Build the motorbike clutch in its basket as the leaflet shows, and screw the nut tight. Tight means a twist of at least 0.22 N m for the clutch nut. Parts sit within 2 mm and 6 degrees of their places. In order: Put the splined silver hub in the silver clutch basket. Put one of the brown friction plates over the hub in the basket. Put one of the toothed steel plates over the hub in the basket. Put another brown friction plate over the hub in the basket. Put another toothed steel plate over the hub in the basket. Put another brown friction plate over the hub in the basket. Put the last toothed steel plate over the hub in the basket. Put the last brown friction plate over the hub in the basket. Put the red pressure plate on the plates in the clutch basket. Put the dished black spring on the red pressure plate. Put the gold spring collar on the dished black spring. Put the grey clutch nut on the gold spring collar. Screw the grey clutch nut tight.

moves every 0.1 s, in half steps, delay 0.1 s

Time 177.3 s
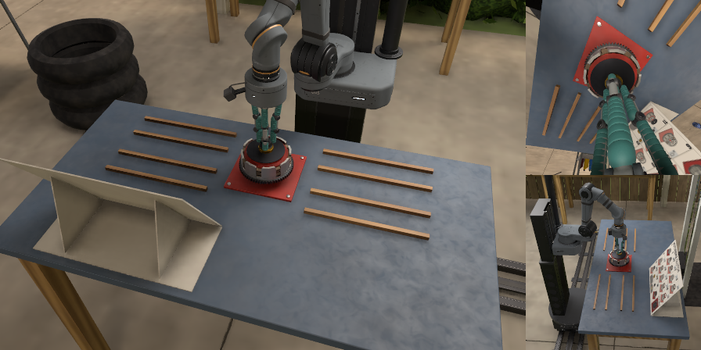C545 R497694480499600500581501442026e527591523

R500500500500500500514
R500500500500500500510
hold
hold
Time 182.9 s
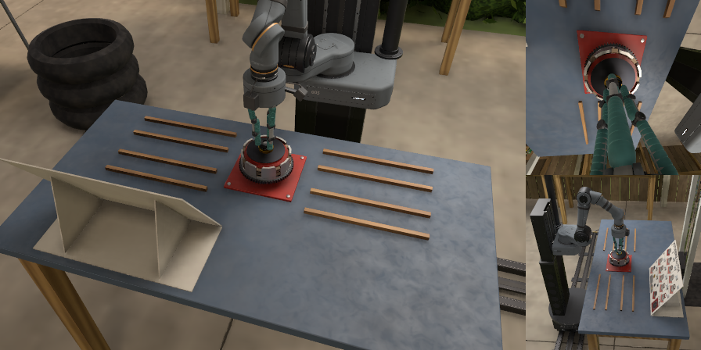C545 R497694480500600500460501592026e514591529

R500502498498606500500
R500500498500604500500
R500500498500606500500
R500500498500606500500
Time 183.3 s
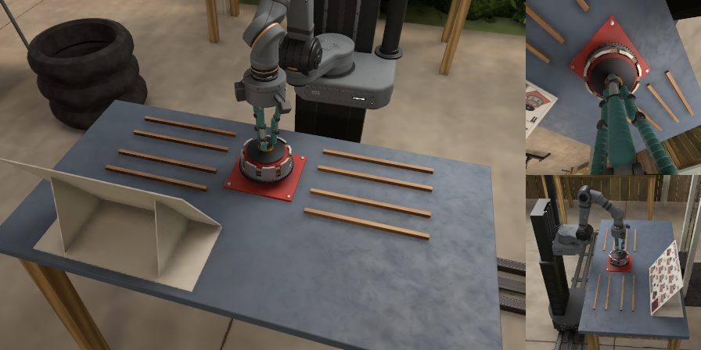C545 R497694480500600499539501592026e518591528

R500500498498604500500e512500494
R500500498498604500500
R500500498498604500500
R500500498500606500500
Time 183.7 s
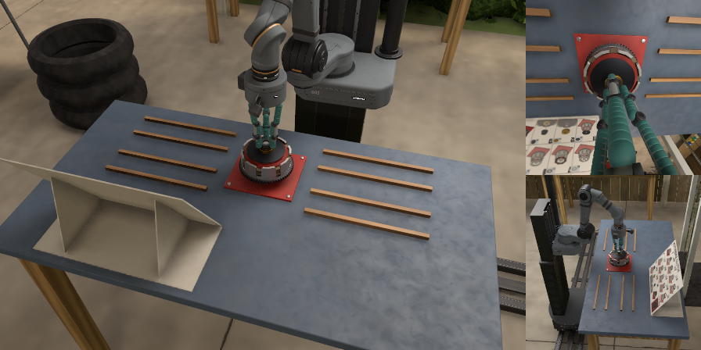C545 R497694480499600499593501536026e521591526

R500502498500606500500
R500502500498606500500
R500502500498598500500
R500500500500560500500
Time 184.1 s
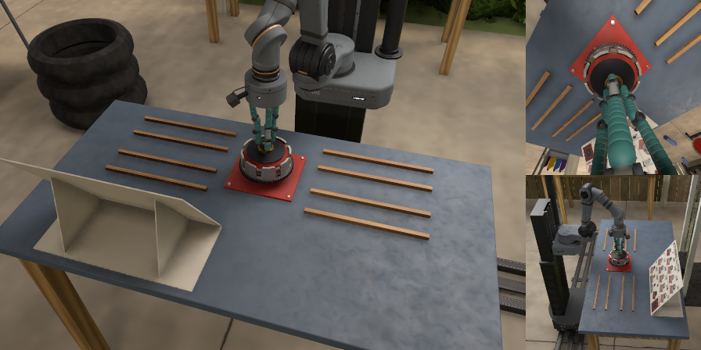C545 R497694480499600500591501458026e526591523

R500500500500520500500
hold
R500500500500500500500
R500500500500500500514
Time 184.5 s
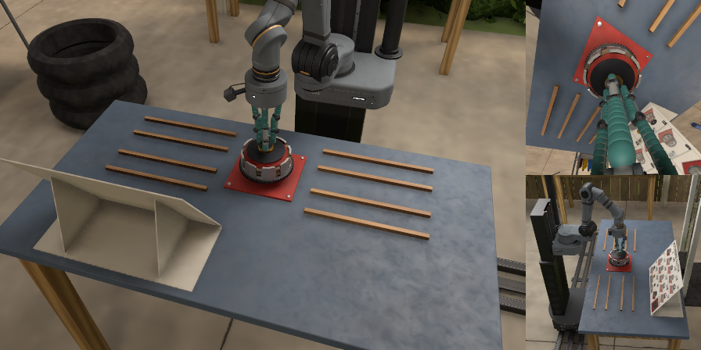C545 R497694480499600500582501443026e527591522

R500500500500500500510
hold
hold
R500500500500492500500
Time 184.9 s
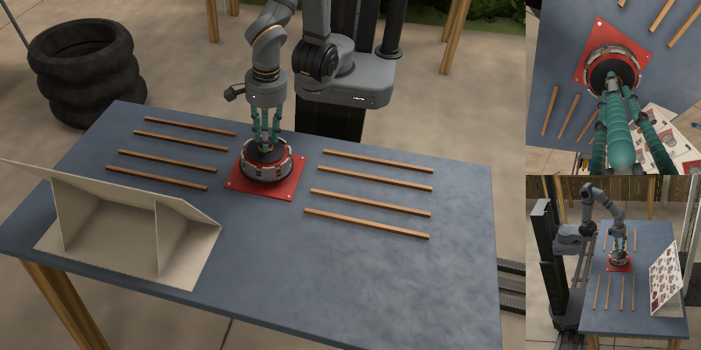C545 R497694480499600500582501443036e527591522

R500500500500454500500
R500500500500412500500e480500514
R498500500500394500500
R498500500500392500500
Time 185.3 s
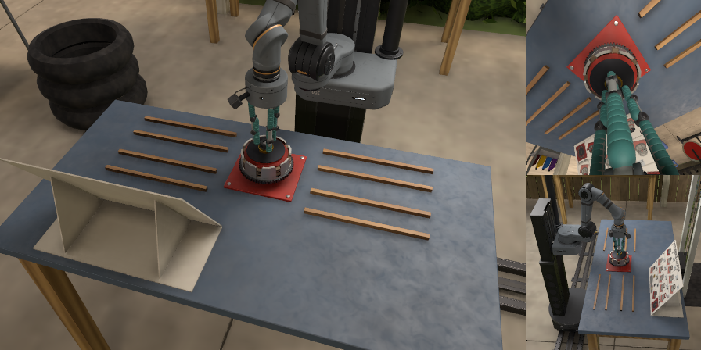C545 R497694480499600500599501485036e525591524

R500500498500392500500
R502500500500390500500
R500500500500388500500
R500500500500390500500
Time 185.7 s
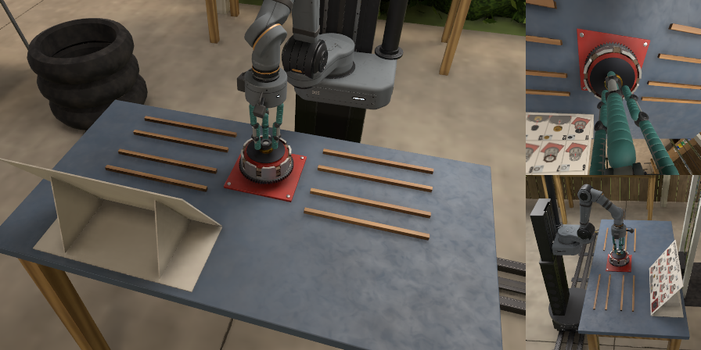C545 R497694480499600499578501563036e521591526

R500500500500392500500
R502500500500390500500
R500500500500390500500
R500500500500390500500
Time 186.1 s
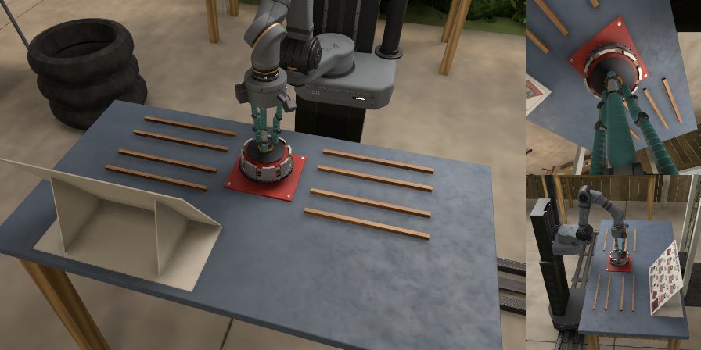C545 R497694480500600499494501600036e517591528

R500500500500392498500
R500500500502392500500
R500500500500392500500
R502500500500392500500
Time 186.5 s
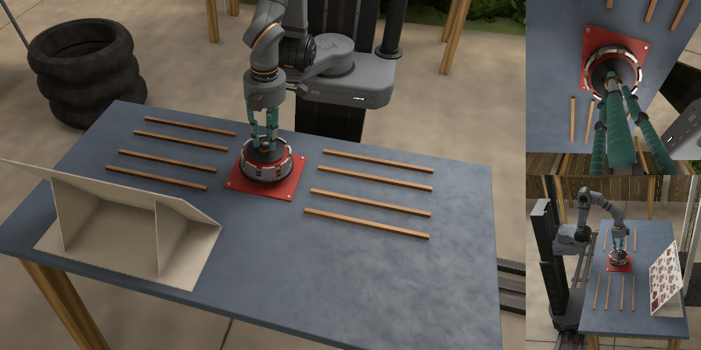C545 R497694480500600500430500571036e514591529

R500500500500390500500
R500500500500390500500
R500502500502390500500
R500500500502392500500
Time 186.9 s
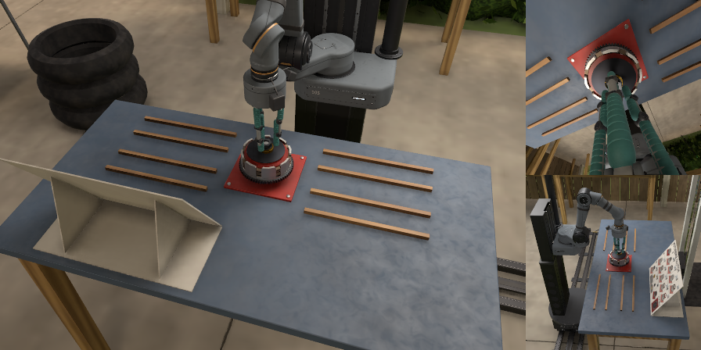C545 R497694480501600500400501495036e511592530

R500500500500390500500
R500500502500390500500
R498500500500390500500
R498500498500394500500
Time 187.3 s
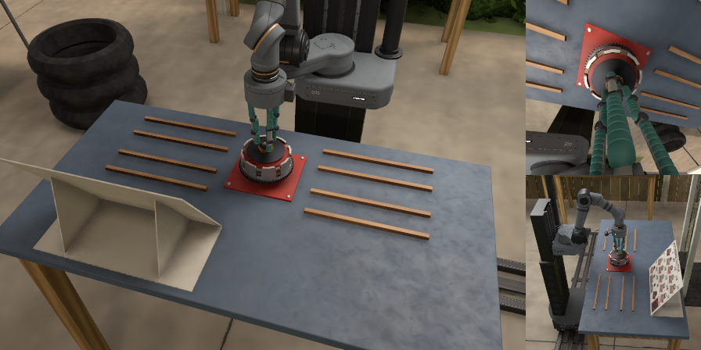C545 R497694480500600501437501423036e510592530

R500500500500412500500
R500500502500438500500
R500500500500468500500
R500500500500490500500
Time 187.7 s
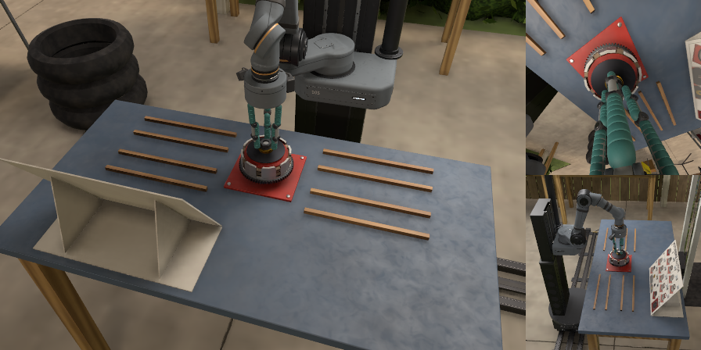C545 R497694480500600501490501401036e509592530

hold
R500500500500500500479
hold
hold
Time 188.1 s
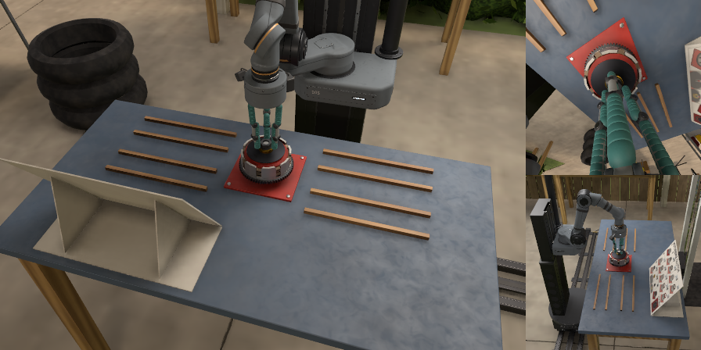C545 R497694480500600501492501400033e509593530

hold
hold
hold
R502500500500508500500
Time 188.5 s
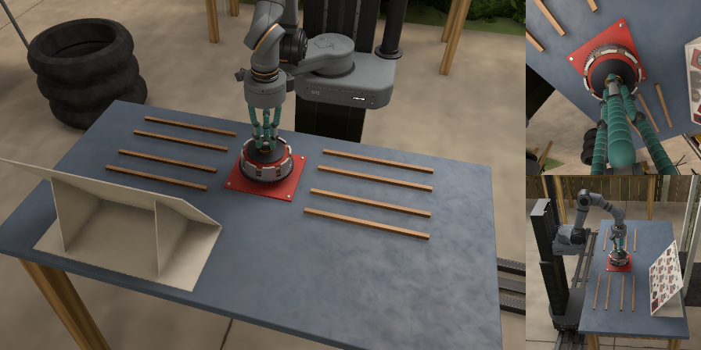C545 R497694480500600501492501400026e509593530

R502500500500546500500
R502500500500586500500
R502500500500602500500e498500500
R502500500500604500500
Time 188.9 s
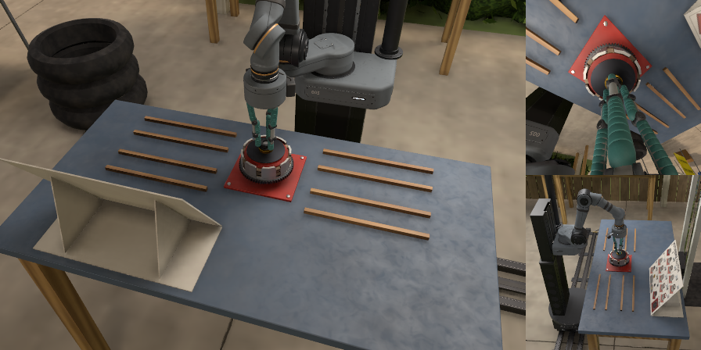C545 R497694480500600501450501413026e509592530

R502500500500604498500
R502500500500606498500
R502500500498606500500
R502500500498606500500
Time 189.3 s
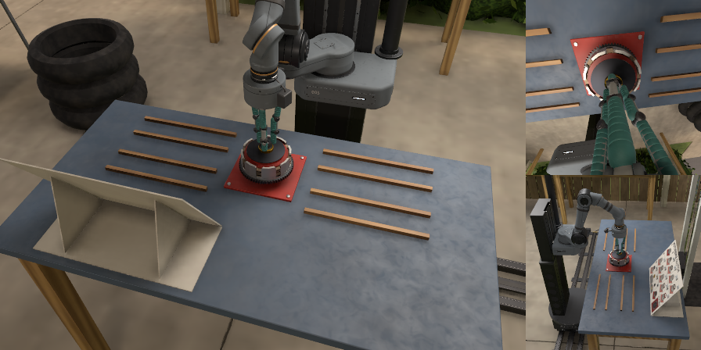C545 R497694480500600501401501485026e510592530

R502500500498606498500
R502500498500606498500
R502500498500606498500
R502500498498606498500
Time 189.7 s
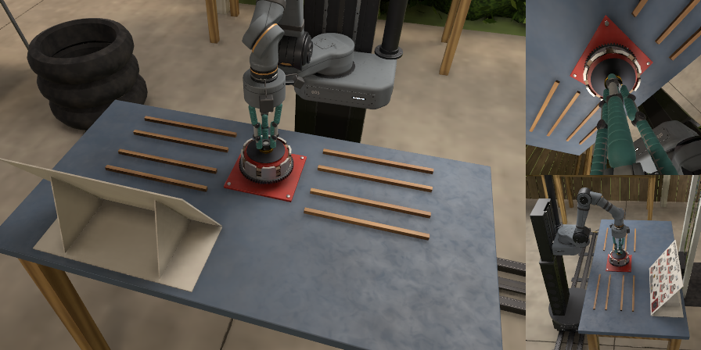C545 R497694480501600500415501553026e512592529

R502500498498606500500
R502500498498604500500
R500500498498606500500
R500500498498606500500
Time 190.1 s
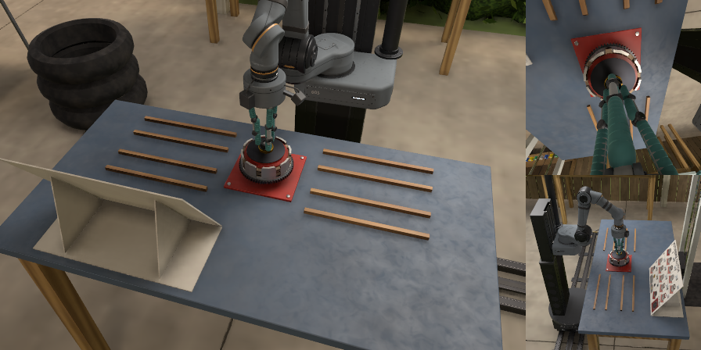C545 R497694480500600499480501598026e515591529

R500500498498606500500
R500500498498604500500
R500500498498604500500e512500496
R500500498498604500500
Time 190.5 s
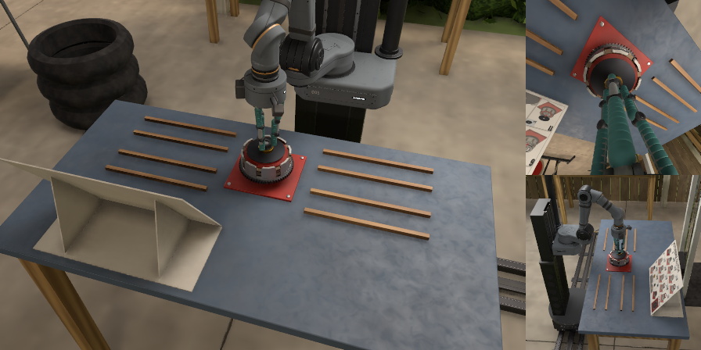C545 R497694480499600499557501582026e519591527

R500500498498606500500
R500500498498608500500
R500500498498606500500
R500500498498606500500
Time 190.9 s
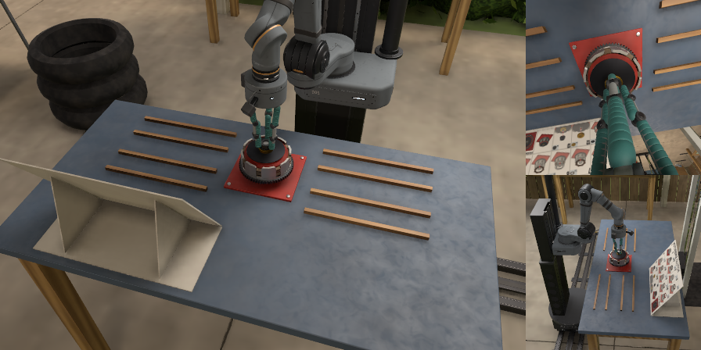C545 R497694480499600500599501517026e522591525

R500500500498608500500
R500500500500602500500
R500500500500562500500
R500500500500524500500
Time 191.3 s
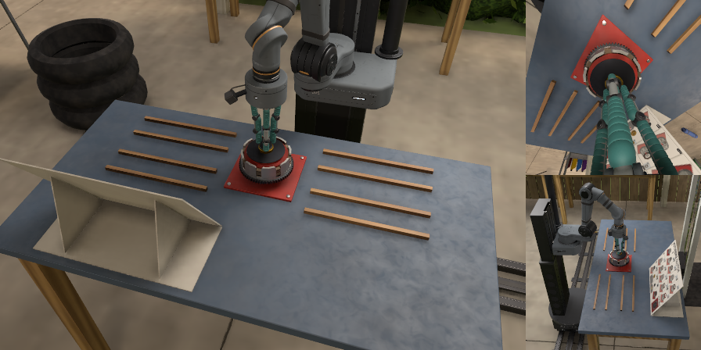C545 R497694480499600500584501446026e527591523

hold
hold
R500500500500502500514
R500500500500502500510
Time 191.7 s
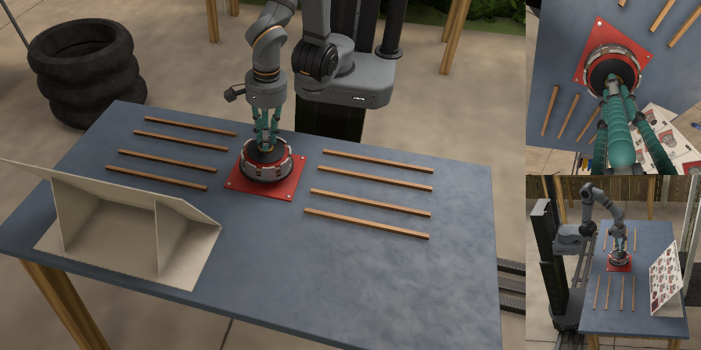C545 R497694480499600500582501443026e527591522

hold
hold
R500500500500494500500
R500500500500456500500e486500508
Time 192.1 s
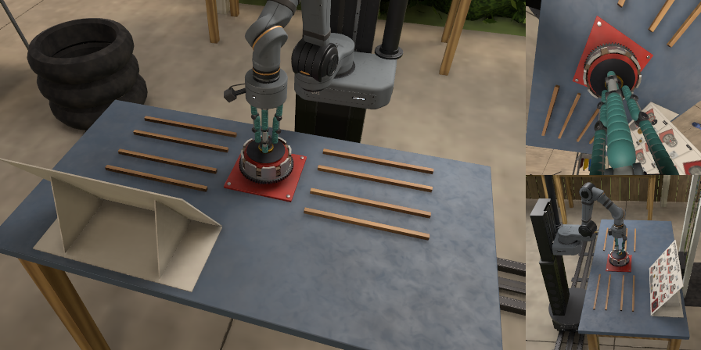C545 R497694480499600500582501443036e527591522

R500500500500416500500
R498500500500400500500
R500500500500398500500
R500500498500396500500
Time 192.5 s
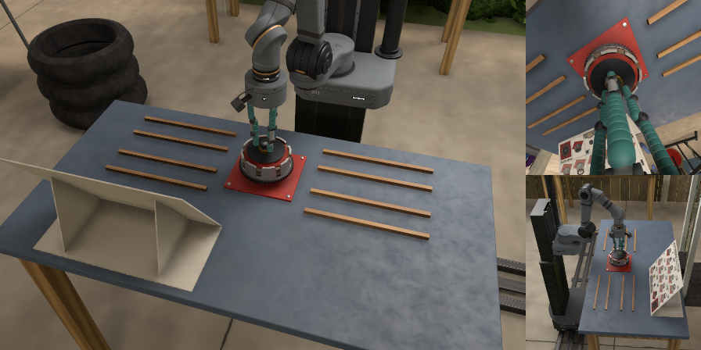C545 R497694480499600500600501501036e524591524

R500500500500396500500
R500500500500396500500
R500500500500396500500
R500500500500396500500
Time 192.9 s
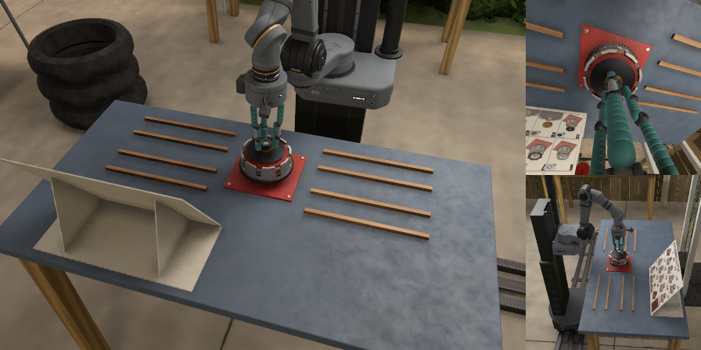C545 R497694480499600499569501572036e521591526

R500500500500400500500e476502510
R500500500500416498500
R500500500500440498500
R500500500500468500500
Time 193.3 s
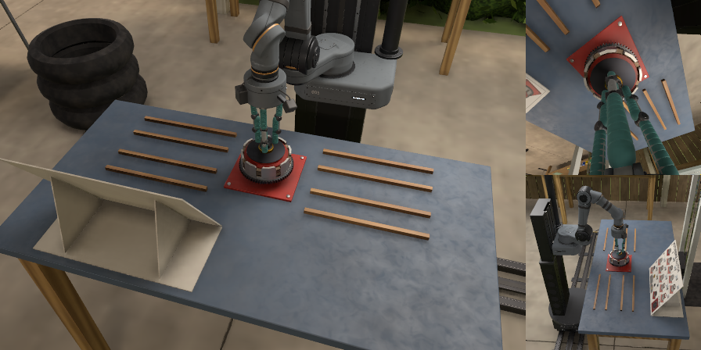C545 R497694480500600499508501600036e516591528

hold
R500500500
R500500500500500500479
hold
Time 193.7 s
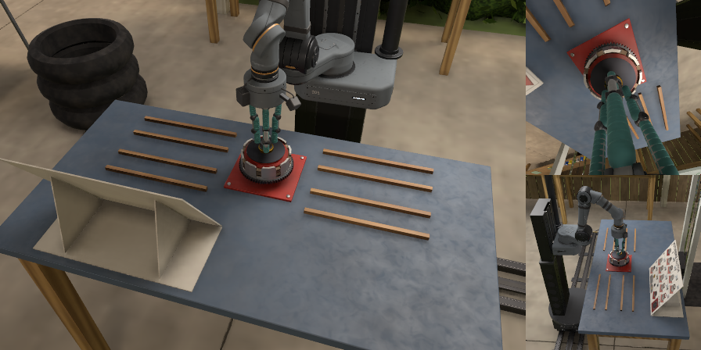C545 R497694480500600499499501600036e516591528

hold
hold
hold
hold
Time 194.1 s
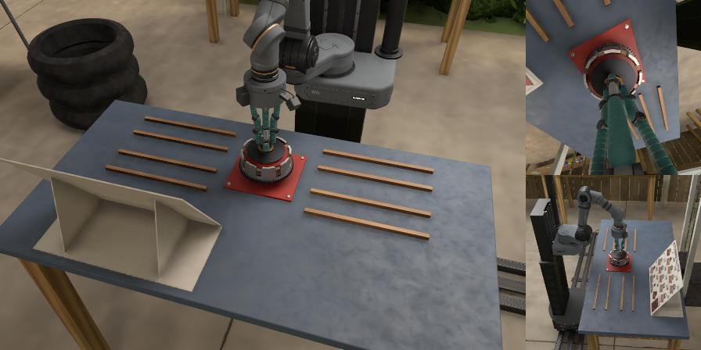C545 R497695480500600499499501600026e516591528

R500500498500508500500
R500500498500542498500
R500500498500578498500
R500500498498596500500
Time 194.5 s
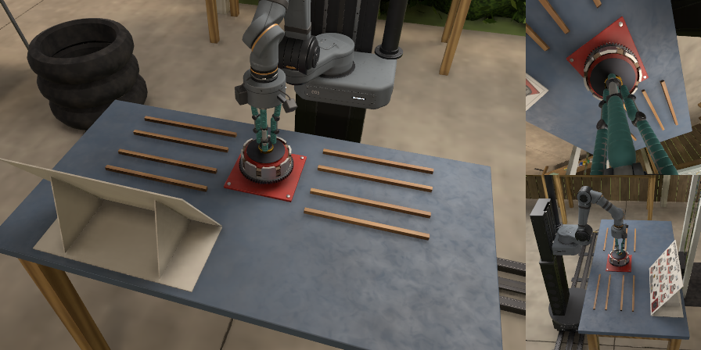C545 R497695480501600499519500598026e516591528

R500500498498600500500
R500500498500600500500
R500500498500602500500
R500500498500604500500
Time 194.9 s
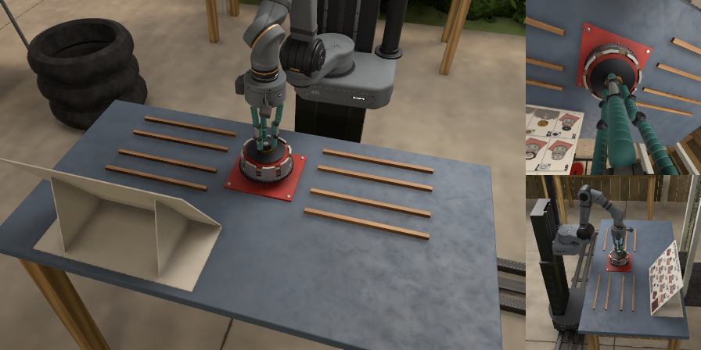C545 R497695480500600499579501561027e520591526

R500500498500598500500e514500494
R500500498500580500500
R500500498500558500500
R500500498498536500500
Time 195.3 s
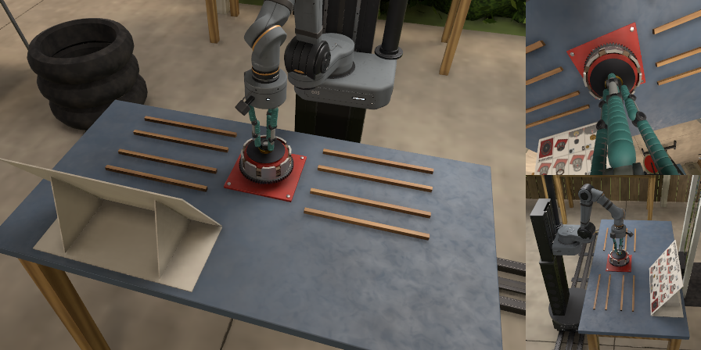C545 R497695480499600500600501505028e523591525

hold
hold
R500500498500508500513
hold
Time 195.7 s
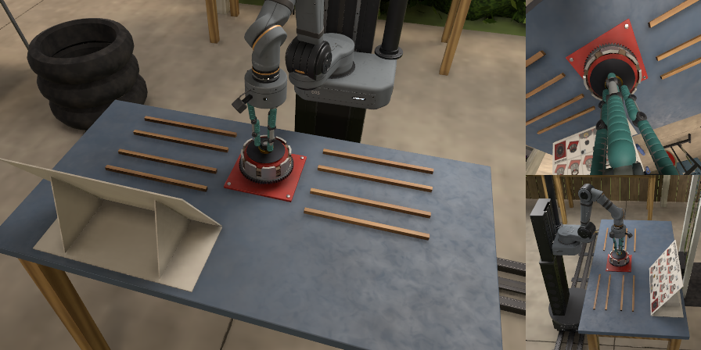C545 R497695480499600500600501496029e524591524

hold
hold
R498496502500500500519
R500474504
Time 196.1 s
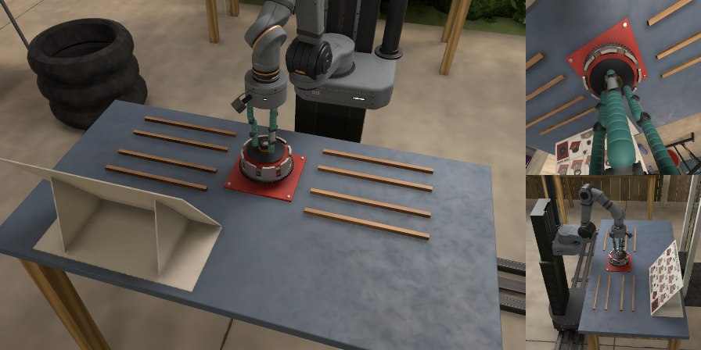C545 R497695480499600500600501493043e524591524

R504450508
R518436528
R529436546
R531444550
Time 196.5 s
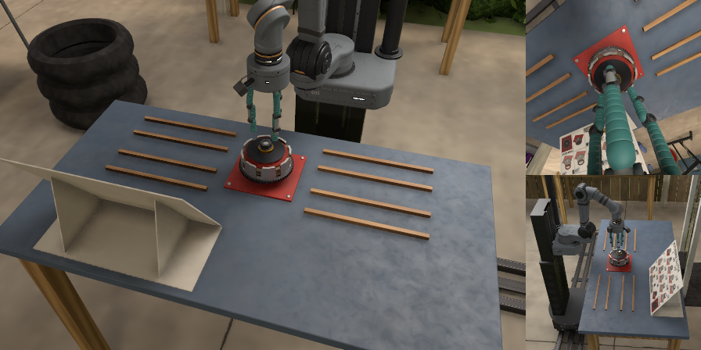C545 R499683484499600499600501493060e527591531

R525458542e511508558
R514476524e467504548
R504488514e436498539
R504494512e440496529
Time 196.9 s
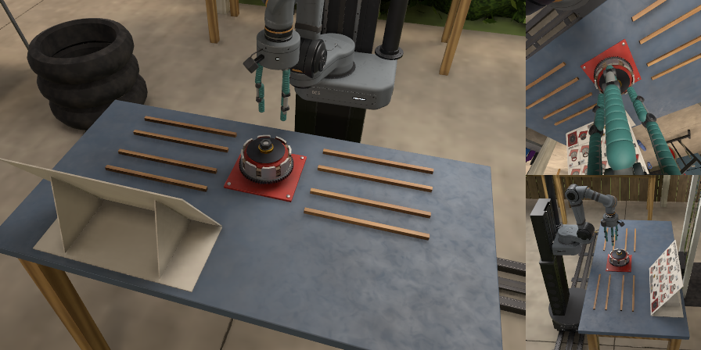C545 R504675492498600499600502494060e529592545

R506496508e464498518
R506498502e484500508
hold
hold
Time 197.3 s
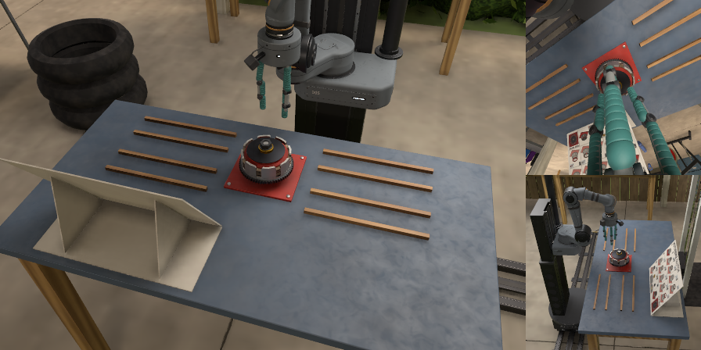C545 R505675493499600500600501494060e521592549

hold
hold
hold
hold
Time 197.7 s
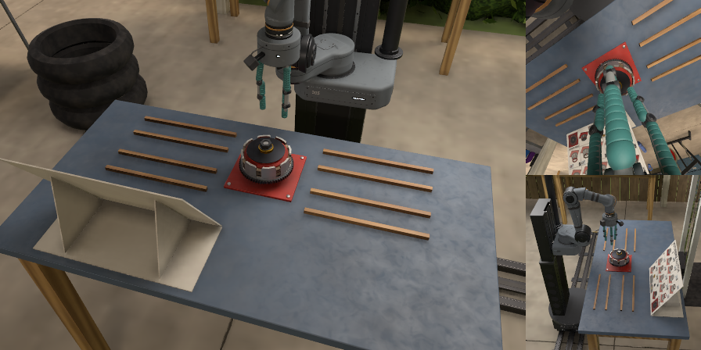C545 R505675493499600500600501494060e521592549

hold
hold
hold
hold
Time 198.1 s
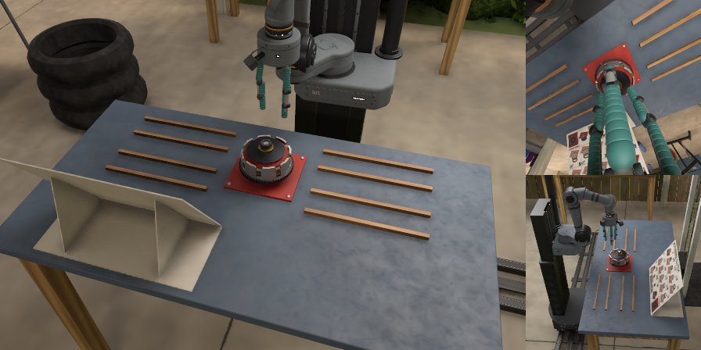C545 R505675493499600500600501494060e521592549

hold
hold
hold
hold
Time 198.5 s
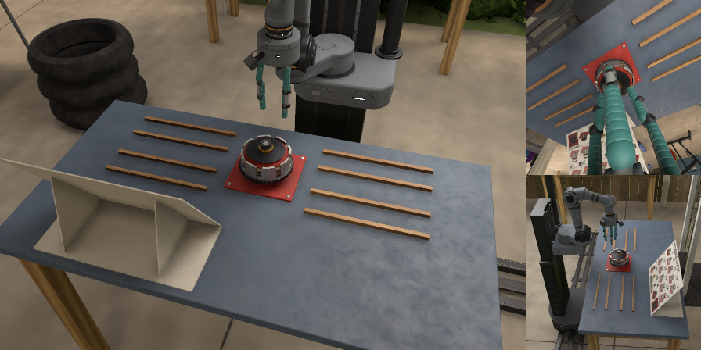C545 R505675493499600500600501494060e521592549

done
